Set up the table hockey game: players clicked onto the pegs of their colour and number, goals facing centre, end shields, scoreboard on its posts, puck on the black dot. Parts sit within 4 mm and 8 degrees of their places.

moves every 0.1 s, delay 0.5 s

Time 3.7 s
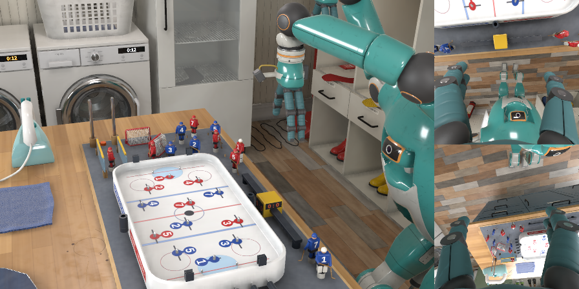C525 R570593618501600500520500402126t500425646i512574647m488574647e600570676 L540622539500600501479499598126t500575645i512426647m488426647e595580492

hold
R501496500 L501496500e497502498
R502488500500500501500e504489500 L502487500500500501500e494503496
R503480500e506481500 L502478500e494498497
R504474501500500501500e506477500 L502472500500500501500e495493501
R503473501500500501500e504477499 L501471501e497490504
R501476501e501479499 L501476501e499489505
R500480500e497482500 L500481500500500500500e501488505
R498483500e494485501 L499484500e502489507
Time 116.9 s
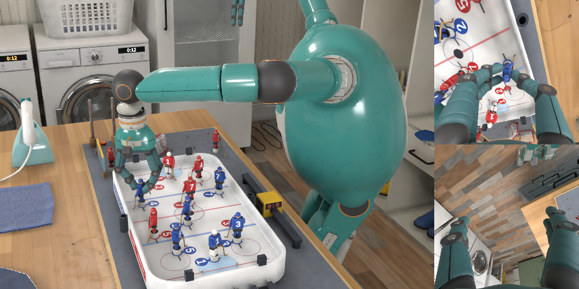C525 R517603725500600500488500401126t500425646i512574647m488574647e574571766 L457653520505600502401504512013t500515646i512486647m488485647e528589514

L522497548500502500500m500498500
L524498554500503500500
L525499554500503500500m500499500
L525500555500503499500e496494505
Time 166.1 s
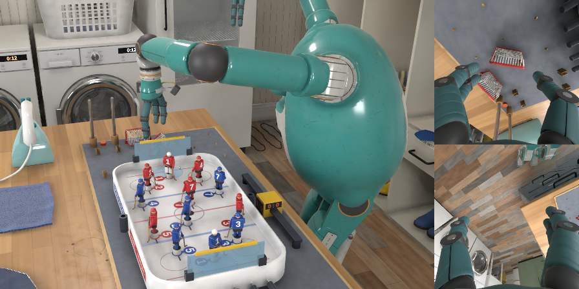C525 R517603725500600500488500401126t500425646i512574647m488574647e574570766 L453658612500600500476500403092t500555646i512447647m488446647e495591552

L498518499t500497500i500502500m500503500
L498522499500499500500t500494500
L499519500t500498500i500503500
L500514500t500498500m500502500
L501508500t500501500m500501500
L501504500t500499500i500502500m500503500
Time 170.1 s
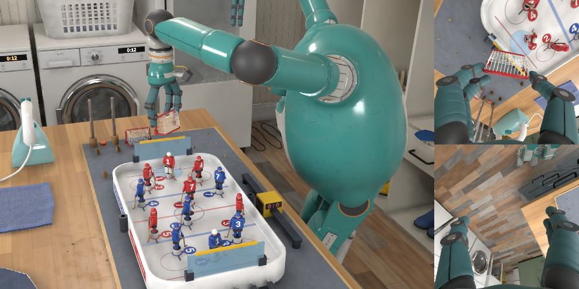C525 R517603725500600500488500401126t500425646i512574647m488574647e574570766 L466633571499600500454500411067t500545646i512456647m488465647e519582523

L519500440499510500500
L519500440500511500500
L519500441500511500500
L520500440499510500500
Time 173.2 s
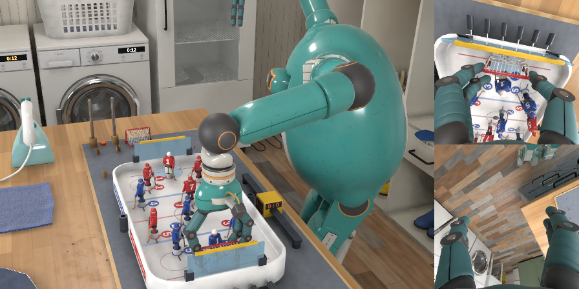C525 R517603725500600500488500401126t500425646i512574647m488574647e574570766 L502656465500600500411500454067t500545646i512456647m488465647e565588504

hold
hold
L500500500
hold
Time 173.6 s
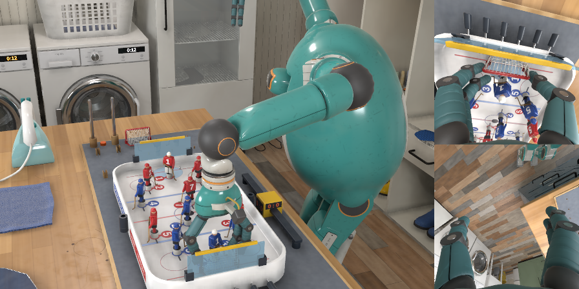C525 R517603725500600500488500401126t500425646i512574647m488574647e574570766 L502658465500600500412500453067t500545646i512456647m488465647e564588504

hold
hold
hold
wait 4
Lt500497500i500504500
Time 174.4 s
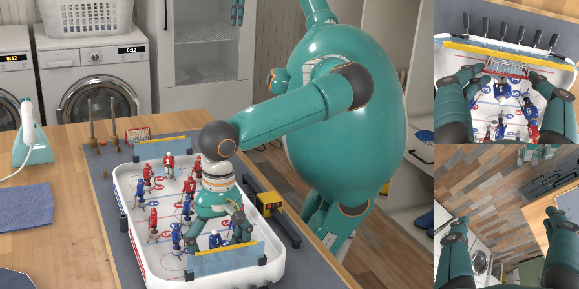C525 R517603725500600500488500401126t500425646i512574647m488574647e574570766 L502659465500600500412500453068t500545646i512456647m488465647e564588504

L500500500t500499500i500500501
Lt500502500i500498500m500498500
Lt500503500i500497500m500497500
Lt500505500i500497500m500495500
Lt500508500i500493500m500488500
Lt500505500i500496500m500487500
L500498500i500498499m500489500
L500491500
L500482500
L500469500
L500460500
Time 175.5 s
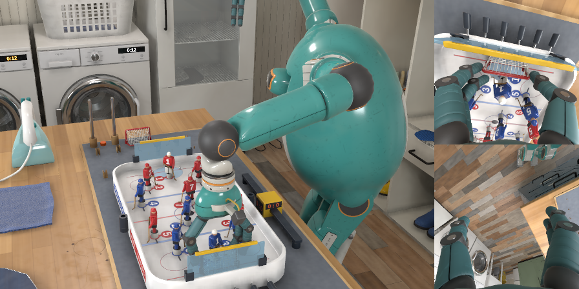C525 R517603725500600500488500401126t500425646i512574647m488574647e574570766 L502659465500600500412500453077t500550646i512451647m488460647e564588504

L500459500
L499463500
L499473500
L500482500t500494500i500504500m500504500
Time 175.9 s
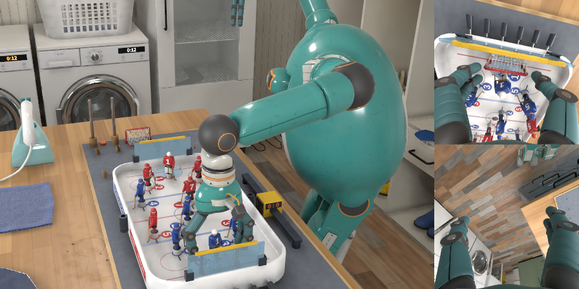C525 R517603725500600500488500401126t500425646i512574647m488574647e574570766 L502655465500600499412500453086t500552646i512450647m488449647e565588504

L500489500t500487500i500512500m500511500
L500493500i500512500m500511500
L500497500i500512500m500512500
Lt500496500i500512500m500512500
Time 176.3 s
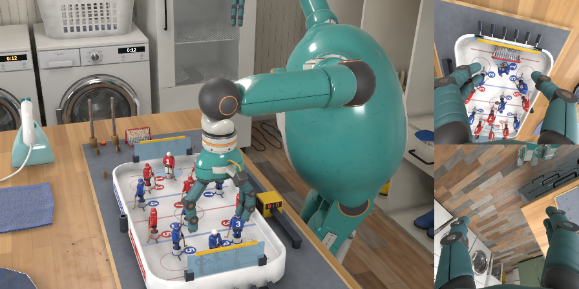C525 R517603725500600500488500401126t500425646i512574647m488574647e574570766 L502638465500600500412500453086t500552646i512449646m488449647e565586504

Lt500497500i500512500m500512500
Lt500489500i500512500m500512500
Lt500488500i500505500m500507500
Lt500488500i500505500m500506500
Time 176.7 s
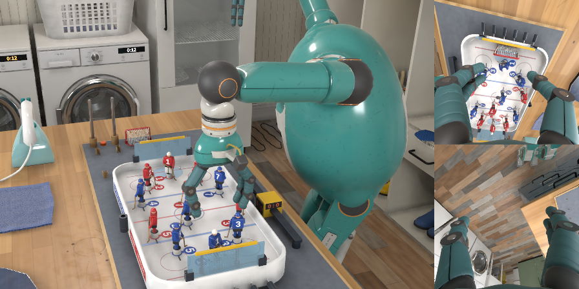C525 R517603725500600500488500401126t500425646i512574647m488574647e574570766 L502632465500600500412500453068t500542646i512458647m488457647e564586504

Lt500498499m500503499 B501497502
Lt500496498i500507499m500506499 B504491505
Lt500498500i500501500m500501500 B507485509
Lt500494499i500502499m500503499 B510479513
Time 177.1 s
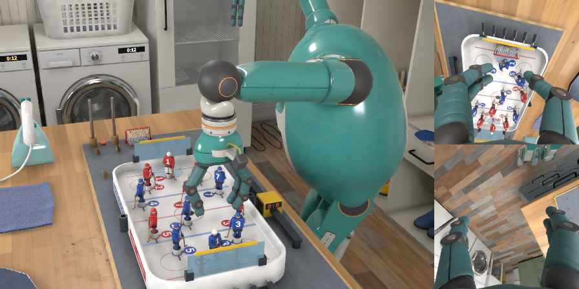C525 R517603725500600500488500401126t500425646i512574647m488574647e574570766 L502632465500600500412500453049t500537646i512471647m488470647e564586504

Lt500494499i500501499m500502499 B513473517
Lt500500501i500500501m500501500 B514470519
Lt500501501i500499501m500499501 B515467520
B516466521
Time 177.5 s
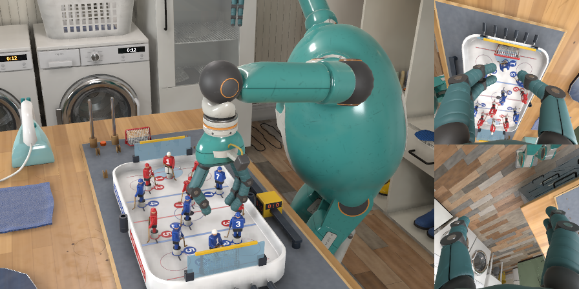C525 R516603725500600500489500401126t500425646i512574647m488574647e573570767 L503632465500600500412500453035t500528645i512476646m488476646e564586506

B516467521
B515469520
B514471518
B512475515
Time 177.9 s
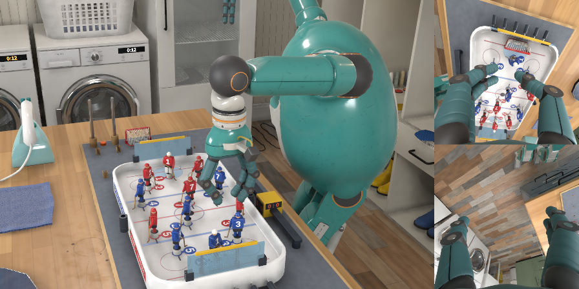C525 R508603734500600500494500400126t500425646i512574647m488574647e563570778 L507632474500600500414500449027t500522644i512478646m488478646e567586516

B509481512
B506487508
B503494504
hold
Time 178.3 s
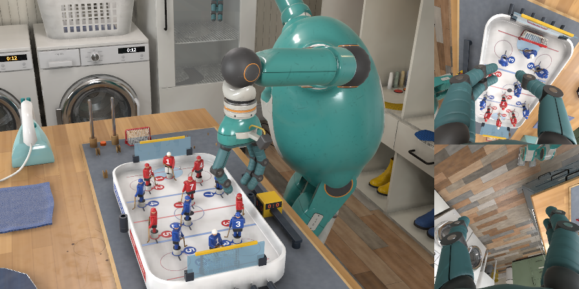C525 R497603744500600500500500400126t500425646i512574647m488574647e549570791 L512632485500600500418500443030t500524646i512477647m488477647e569586531

hold
hold
hold
L499499502
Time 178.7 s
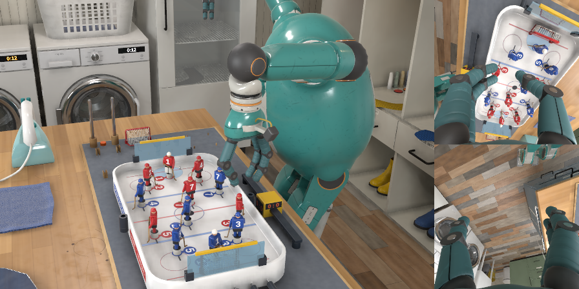C525 R489603750500600500504500400126t500425646i512574647m488574647e540570799 L515631492500600499420500440030t500524646i512477647m488477647e570586539

L495500508
L489500516500499500500
L481500527500497500500
L473500538500497500500
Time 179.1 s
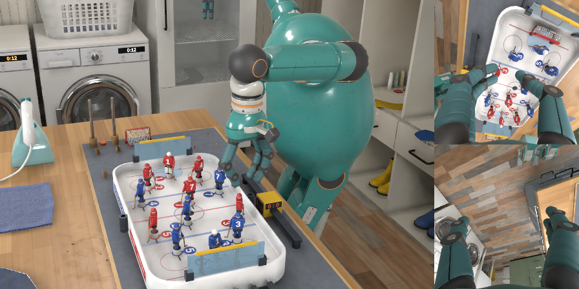C525 R490603750500600500504500400126t500425646i512574647m488574647e539570799 L515632491500600500420500440030t500524646i512477647m488477647e570586540

L468500545501497500500
L466500548501496500500
L466500549501496500500
L466500549501496500500
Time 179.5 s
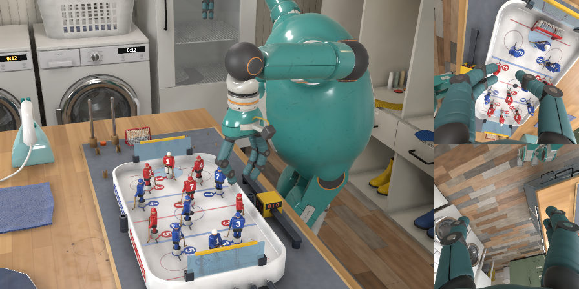C525 R490603750500600500504500400126t500425646i512574647m488574647e539570800 L513632495500600500420500440030t500524646i512477647m488477647e571586540

L466500549501496500500
L465500549501497500500
L465500549501497500500
L465500549501496500500
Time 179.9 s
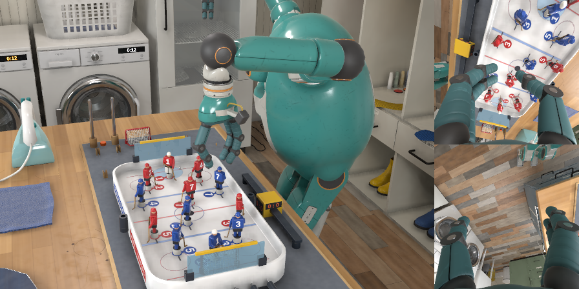C525 R489603750500600500504500400126t500425646i512574647m488574647e539570800 L499632513500600500424500435030t500524646i512477647m488477647e567585540

L466500549501496500500e463498508
L466500549501496500500
L466499549500496500500
L466500549500496500500
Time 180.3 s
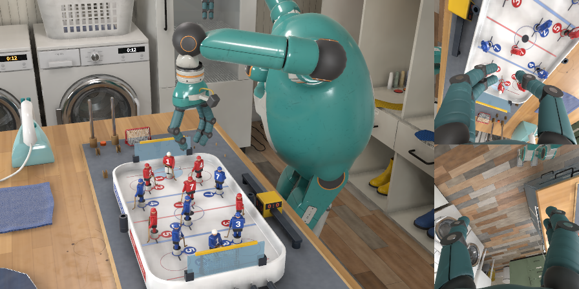C525 R489603750500600500504500400126t500425646i512574647m488574647e539570800 L484631535501600501427501431030t500524646i512477647m488477647e557586539

L466500549501496500500
L466500549501497500500
L466500548501497500500
L465500549501496500500
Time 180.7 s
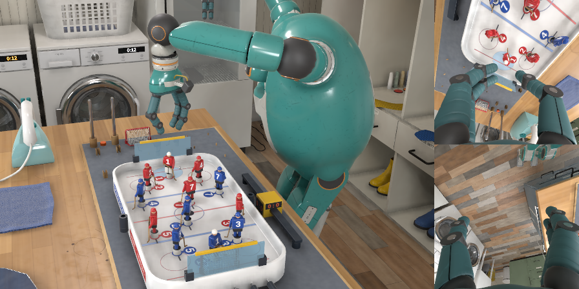C525 R489603750500600500504500400126t500425646i512574647m488574647e539570800 L469631556501600501431502427030t500524646i512477647m488477647e540585542

L466500549500496500500
L466501549500496500500e464497539
L466501549500496500500
L466500549500497500500
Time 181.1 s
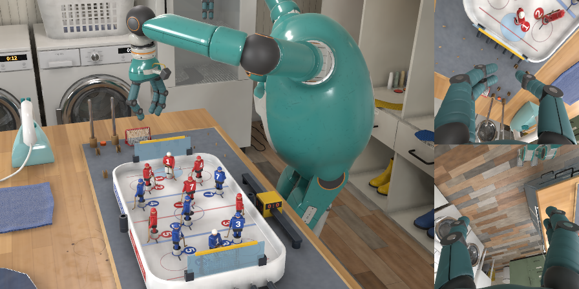C525 R489603750500600500504500400126t500425646i512574647m488574647e539570800 L453631578502600502436503424030t500524646i512477647m488477647e521586551

L470501544501497500500
L475501536501497501500
L482502526500498501500
L488503517
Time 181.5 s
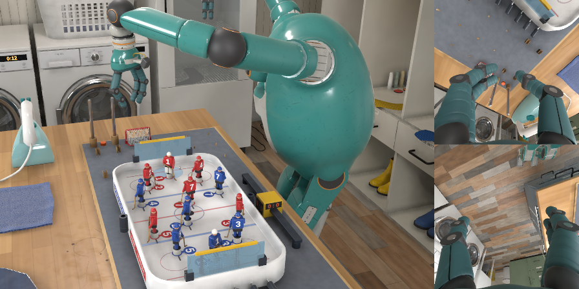C525 R489603750500600500504500400126t500425646i512574647m488574647e539570800 L438631599502600503440504420030t500524646i512477647m488477647e503586566

L494504509
L497504503
L499503500
hold
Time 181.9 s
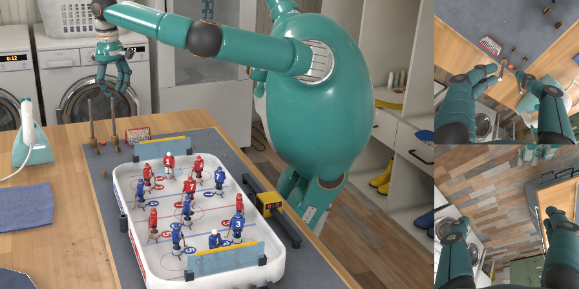C525 R489603750500600500504500400126t500425646i512574647m488574647e539570800 L425631618503600504444505417030t500524646i512477647m488477647e490586587

hold
L500500500500499500500
hold
hold
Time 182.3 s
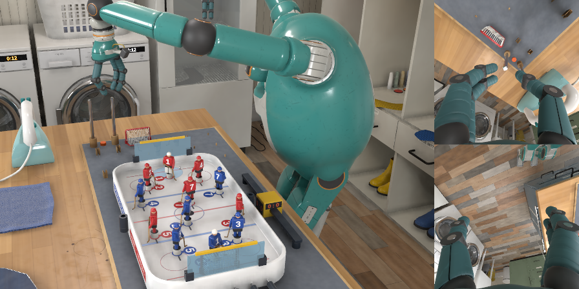C525 R489603750500600500504500400126t500425646i512574647m488574647e539570800 L421633623502600503445504417030t500524646i512477647m488477647e487587593

L500508500i500501500
L500516500t500499500m500501500
L500523500t500496499i500503499m500503499
L500525500t500497500i500503500m500503500
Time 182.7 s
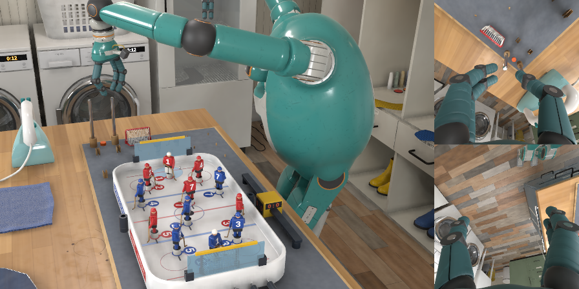C525 R489603750500600500504500400126t500425646i512574647m488574647e539570800 L421633623502600503445504416030t500524646i512477647m488477647e487588593

L500527500t500497499
L500526500t500499500i500502500m500502500
L500521500t500497500
L500515500t500499501m500502500
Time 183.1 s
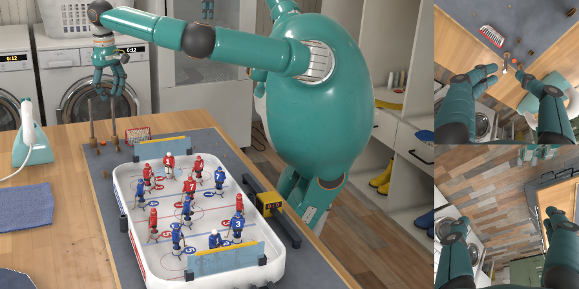C525 R489603750500600500504500400126t500425646i512574647m488574647e539570800 L421638623502600503446504416029t500523646i512478647m488477647e487589592

L500509500t500498500i500502500m500502500
L500507500t500501500i500501500m500501500
hold
Lt500501500
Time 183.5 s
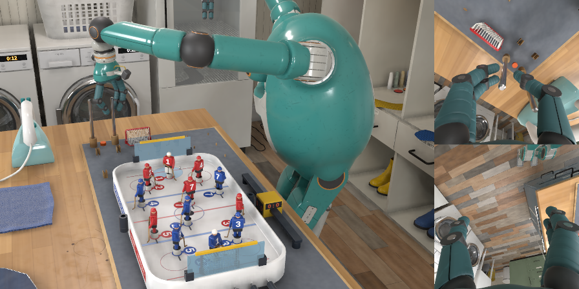C525 R489603750500600500504500400126t500425646i512574647m488574647e539570800 L421649623502600503446504416023t500520645i512480646m488480646e487594590

Lt500496500i500504500m500504500
hold
Lt500495500i500504500m500504500
Lt500495500i500505500m500505500
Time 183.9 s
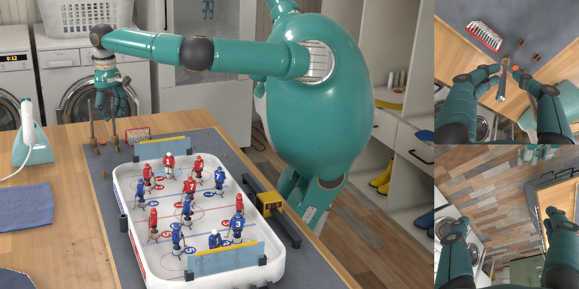C525 R489603750500600500504500400126t500425646i512574647m488574647e539570800 L421653623502600503446504416020t500519645i512482646m488482646e487597589

Lt500496500m500505500
Lt500496500i500504500
Lt500496500i500505500m500505500
Lt500496500i500505500m500505500
Lt500496500i500505500m500505500
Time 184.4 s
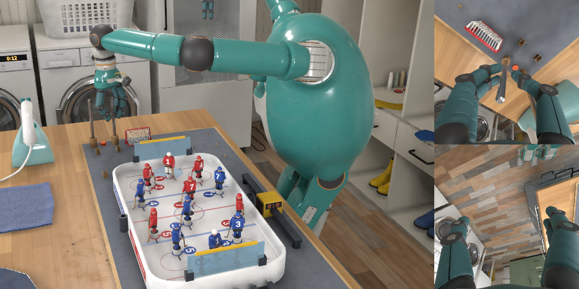C525 R489603750500600500504500400126t500425646i512574647m488574647e539570800 L421653623502600503446504416014t500516645i512485646m488485646e487597589

Lt500495500i500505500m500505500
Lt500498499i500502499m500501499
Lm500501499
Lt500496498i500504498m500504498
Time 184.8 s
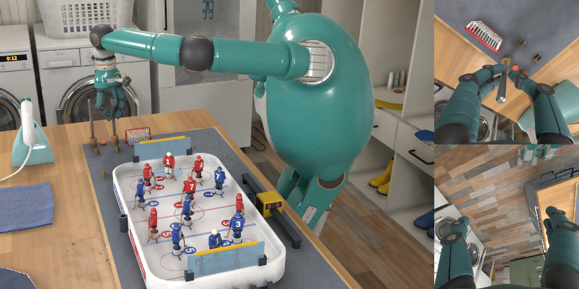C525 R489603750500600500504500400126t500425646i512574647m488574647e539570800 L421653623502600503446504416004t500511645i512489646m488490646e487597589

Lm500504499
hold
hold
hold
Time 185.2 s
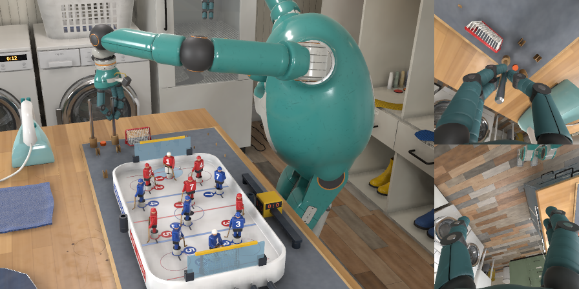C525 R489603750500600500504500400126t500425646i512574647m488574647e539570800 L421653623502600503446504416000t500508646i512493647m488494647e487597589

L500490500i500502500
L500479500
L501464499
L505455497500501500500
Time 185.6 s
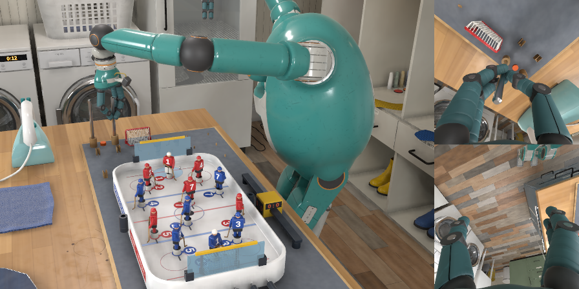C525 R489603750500600500504500400126t500425646i512574647m488574647e539570800 L421653623502600503446504416000t500506645i512495646m488496646e487597589

L517456491500503500500
L528465485500505500500
L533479482500506500500
L532490483500506499500
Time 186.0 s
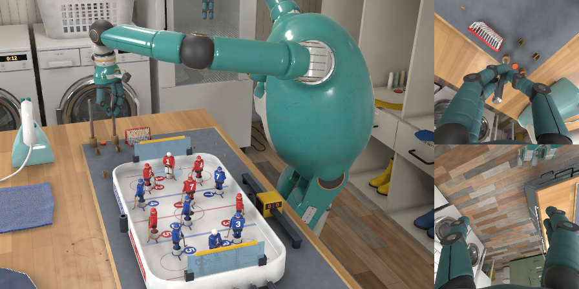C525 R489603750500600500504500400126t500425646i512574647m488574647e539570800 L421649623502600503446504416000t500506645i512495646m488496646e487595589

L529497485500505499500
L527499486500505500500
L534500482500506499500
L543500475500508499500
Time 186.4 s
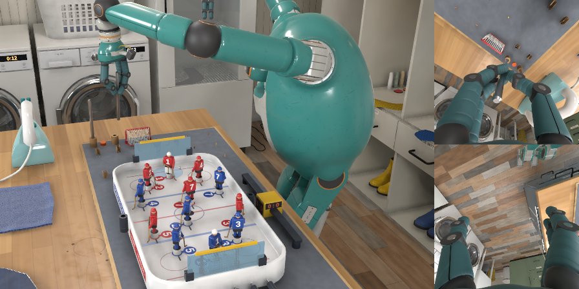C525 R489603750500600500504500400126t500425646i512574647m488574647e539570800 L428631620502600503442504419000t500506645i512495647m488496646e492586584

L548500469500509500500
L551500467500509500500
L550500465500510499500e550498466
L548500463500510499500e552498471
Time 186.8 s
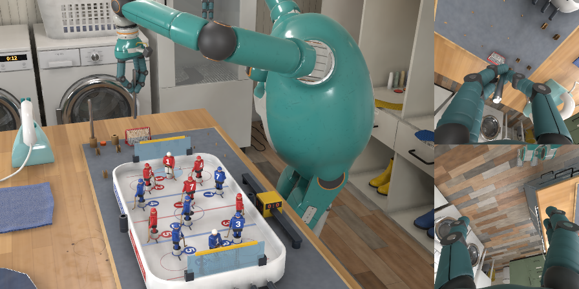C525 R489603750500600500504500400126t500425646i512574647m488574647e539570800 L441629613502600503435503424000t500506645i512495647m488496646e500584570

L547500461501510499500e555499476
L546499459500510499500
L543500457500510499500
L540500455500510499500
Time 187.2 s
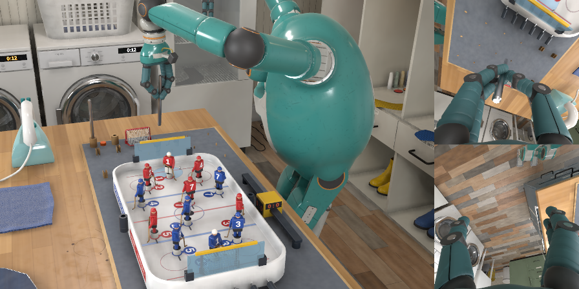C525 R489603750500600500504500400126t500425646i512574647m488574647e539570800 L462629601502600502426503433000t500506645i512495647m488496646e518584554

L537500451500510499500
L534500449500510499500
L531500447500510499500
L529500445499510500500
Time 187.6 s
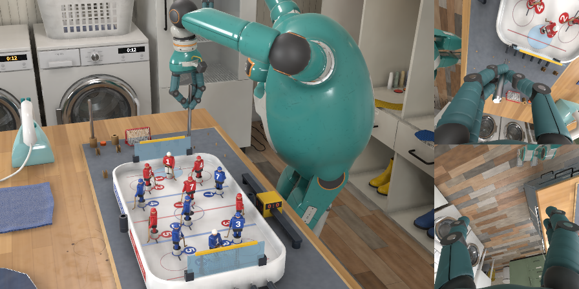C525 R489603750500600500504500400126t500425646i512574647m488574647e539570800 L483629584502600502417503445000t500506645i512495647m488496646e543584542

L527500445499510500500e533505504
L527501446500510499500e526506504
L524504451500509499500
L521509459499507499500
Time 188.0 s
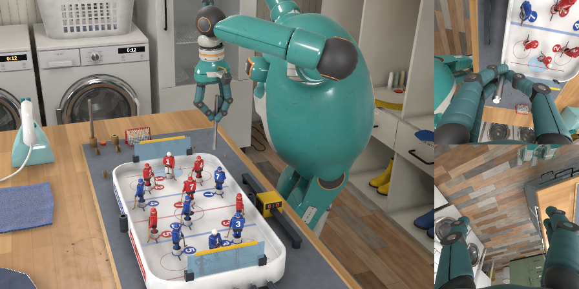C525 R489603750500600500504500400126t500425646i512574647m488574647e539570800 L500629563503600502409504458000t500506645i512495647m488496646e567585540

L513511473499505500500
L507512485499503500500
L502510494
L500508499
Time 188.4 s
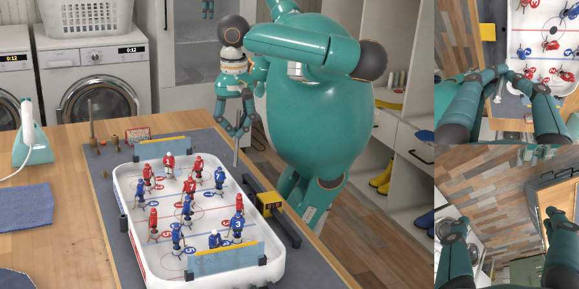C525 R490603750500600500504500400126t500425646i512574647m488574647e540570800 L512629539503600502404504472000t500506645i512495647m488496646e583586542

hold
hold
hold
L500500500
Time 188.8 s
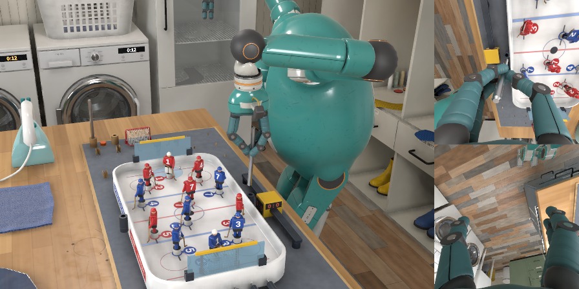C525 R490603750500600500504500400126t500425646i512574647m488574647e539570800 L519634526504600501402504479000t500506645i512495647m488496646e587587543

hold
hold
L500501500
L500503499499500499500
L499504499
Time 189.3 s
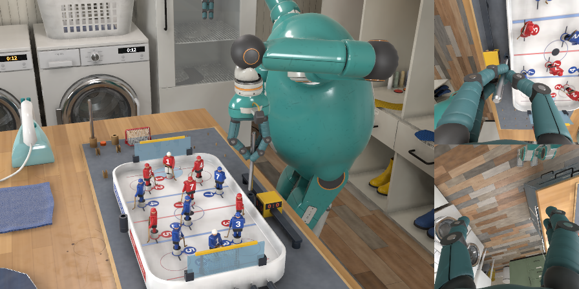C525 R489603750500600500504500400126t500425646i512574647m488574647e539570800 L519636526504600501402504479000t500506645i512495647m488496646e588587544

L499505499499500499500
L499505499
L500505499
L500506500
L500506500
L500505500
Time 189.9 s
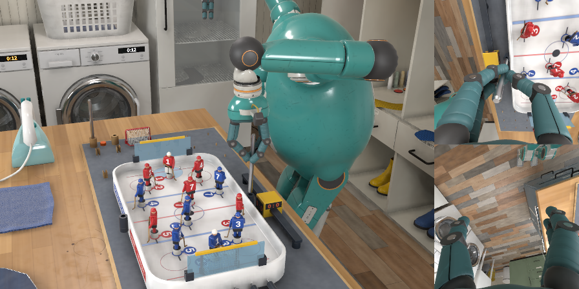C525 R489603750500600500504500400126t500425646i512574647m488574647e539570800 L519637526505600500402505479000t500506645i512495647m488496646e587586544

L500505500
L500505500e500504499
L500505500
L500505500
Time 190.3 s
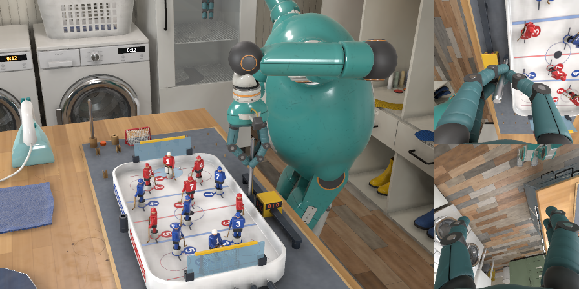C525 R489603750500600500504500400126t500425646i512574647m488574647e539570800 L519640525506600499402505479000t500506645i512495647m488496646e587586543

L500505500
L500505500
L500505500
L500504500
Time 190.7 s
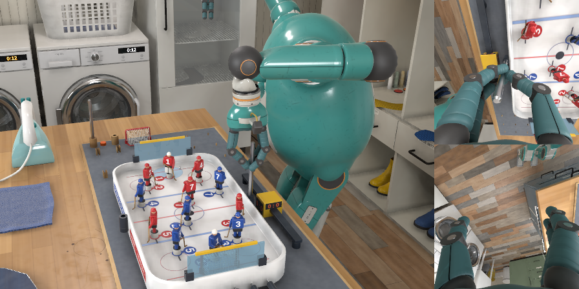C525 R489603750500600500504500400126t500425646i512574647m488574647e539570800 L519642525506600499402506479000t500506645i512495647m488496646e587587543

L500502500
hold
hold
Lt500499500i500500499m500499500
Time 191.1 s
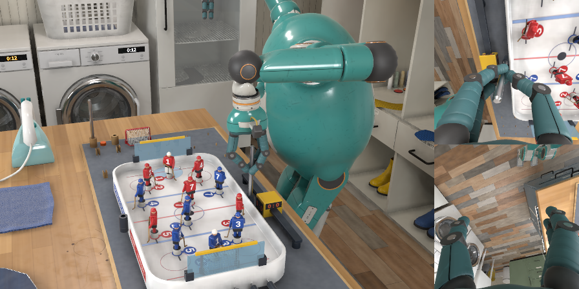C525 R489603750500600500504500400126t500425646i512574647m488574647e539570800 L519644525506600499402506479000t500506645i512495647m488496646e587587543

L500500500t500507501i500493500m500492501
Lt500515501i500485500m500484501
Lt500517501i500483501m500483501
Lt500513500i500484500m500483500
hold
Li500497500m500496500
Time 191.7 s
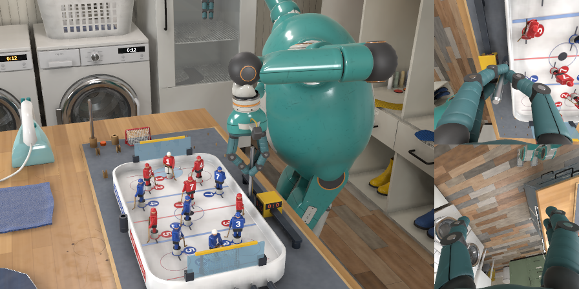C525 R489603750500600500504500400126t500425646i512574647m488574647e539570800 L519645525506600499402505479000t500506645i512495646m488496646e587587543

hold
Lm500501500
L500498500i500501500
L500490500m500501500
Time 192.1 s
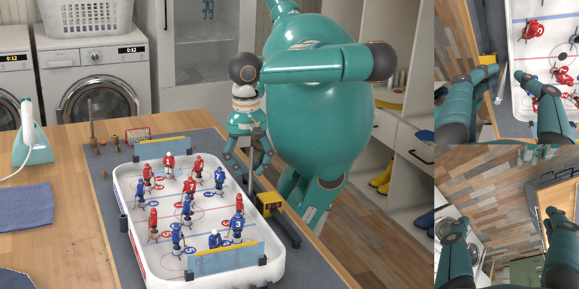C525 R489603750500600500504500400126t500425646i512574647m488574647e539570800 L519645525506600499402505479027t500523646i512478647m488478647e587587543

L500480500
L500468500
L499461501t500504500i500496500m500496500
L497466504500503500500t500513500i500488500m500487500
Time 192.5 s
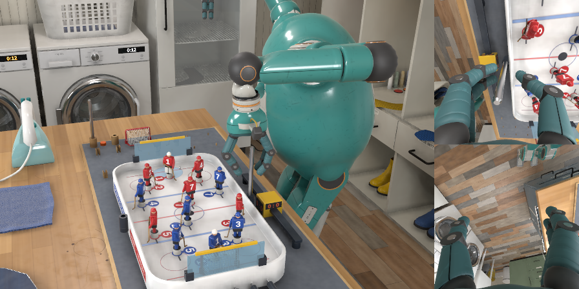C525 R489603750500600500504500400126t500425646i512574647m488574647e539570800 L519645525506600499402505479031t500524646i512476647m488476647e587587543

L493475509501508500500t500521500i500480500m500479500
L485485520501517500500t500526500i500474500m500474500
L477493530502526500500t500521500i500479500m500479500
L471498538502533500500
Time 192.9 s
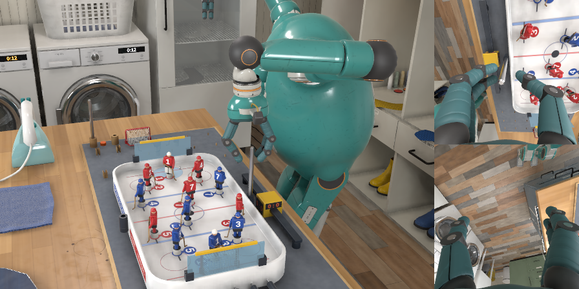C525 R489603750500600500504500400126t500425646i512574647m488574647e539570800 L519634525505600499402505479031t500524646i512476647m488477647e587587543

L468500543502536500500
L467500544502537500500
L466500544502537501500
L466500545502537501500
